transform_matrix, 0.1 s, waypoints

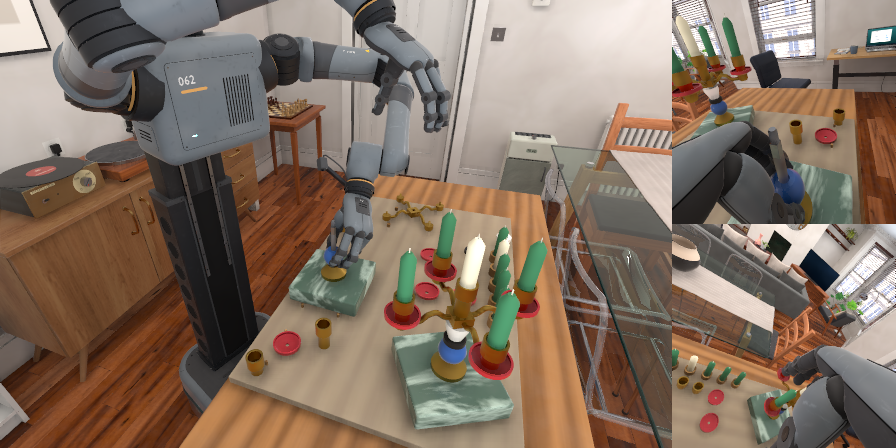R 554 85 404, 0 0 -100, 100 0 0, 96, tips 17 -13 122, 29 106 123, 6 107 125, -18 107 121. L 450 15 104, -22 -41 -89, -86 50 -2, 33, tips 17 -20 123, 26 -70 125, 6 -69 124, -14 -43 56. Base. Camera 869 -441 567, -57 63 -53, 75 67 -1
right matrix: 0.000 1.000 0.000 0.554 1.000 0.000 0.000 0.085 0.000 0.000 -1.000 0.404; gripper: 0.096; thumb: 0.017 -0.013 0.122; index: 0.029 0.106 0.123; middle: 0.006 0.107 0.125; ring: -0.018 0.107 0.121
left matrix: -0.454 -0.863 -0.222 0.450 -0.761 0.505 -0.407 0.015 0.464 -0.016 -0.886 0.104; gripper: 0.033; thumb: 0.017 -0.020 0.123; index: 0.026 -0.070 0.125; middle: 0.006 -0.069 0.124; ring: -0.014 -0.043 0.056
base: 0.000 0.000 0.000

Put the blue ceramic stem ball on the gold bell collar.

right matrix: 0.000 1.000 0.000 0.554 1.000 0.000 0.000 0.085 0.000 0.000 -1.000 0.405
left matrix: -0.444 -0.870 -0.216 0.450 -0.767 0.493 -0.410 0.015 0.463 -0.016 -0.886 0.099; gripper: 0.018; thumb: 0.020 -0.044 0.117; index: 0.025 -0.058 0.121; middle: 0.006 -0.056 0.119; ring: -0.013 -0.042 0.056
